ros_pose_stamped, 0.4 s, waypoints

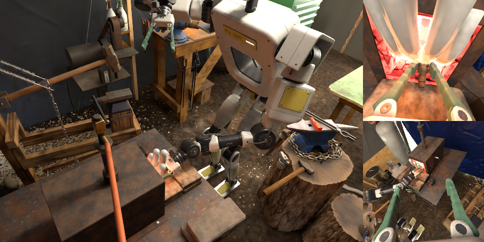R 492 -168 506, 56 56 -62, 66 -74 -8, 124. L 781 171 104, 97 1 -22, 1 -100 0, 31. Camera 1058 725 1035, -47 -57 -68, -80 59 5
right_pose: {position: {x: 0.4924, y: -0.1678, z: 0.5063}, orientation: {x: -0.846, y: -0.305, z: -0.396, w: 0.188}}
right_gripper: {position: 0.1240}
left_pose: {position: {x: 0.7813, y: 0.1714, z: 0.1035}, orientation: {x: -0.782, y: -0.005, z: -0.623, w: 0.001}}
left_gripper: {position: 0.0310}

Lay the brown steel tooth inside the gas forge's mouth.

right_pose: {position: {x: 0.4918, y: -0.1680, z: 0.5065}, orientation: {x: -0.844, y: -0.306, z: -0.400, w: 0.187}}
left_pose: {position: {x: 0.8209, y: 0.1699, z: 0.0932}, orientation: {x: -0.782, y: -0.002, z: -0.623, w: 0.000}}
left_gripper: {position: 0.0000}
